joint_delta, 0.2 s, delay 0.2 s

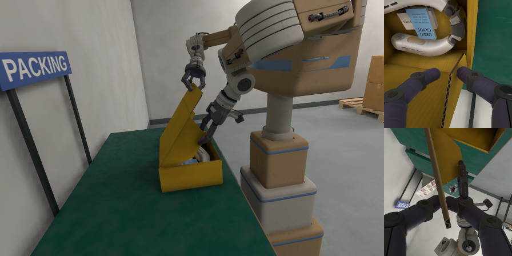R joints 82 48 -91 130 -29 -11 -30, 348 -34 319, 22 81 -54, -93 1 -37, 0, tips 0 -14 145, 0 1 144. L joints 85 35 -109 132 -56 -48 82, 363 140 186, 49 -29 -82, 12 96 -27, 19, tips 0 19 146, 0 -17 147. Torso joints 615. Base. Camera 466 800 475, -11 -93 -35, -99 14 -8

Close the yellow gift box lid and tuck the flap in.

R493505499512508479477500t500513495i500485492 L473493480537487439533497t500497500i500500500 B500500500
